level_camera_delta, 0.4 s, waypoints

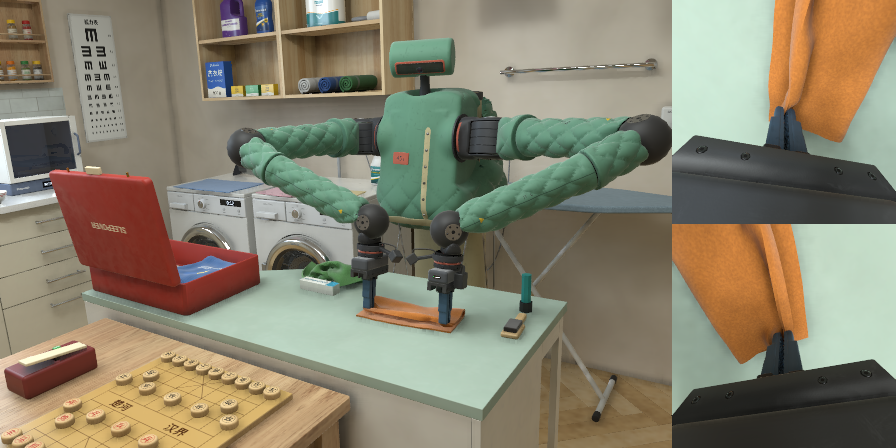R 55 549 1375, -8 99 -12, -55 -14 -83, 3. L 225 549 1260, -8 99 -11, 55 14 82, 3. Base. Camera 1375, -1 24 97, 100 5 0

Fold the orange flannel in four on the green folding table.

R510475515501501500498 L510470520500499500497 B500501500
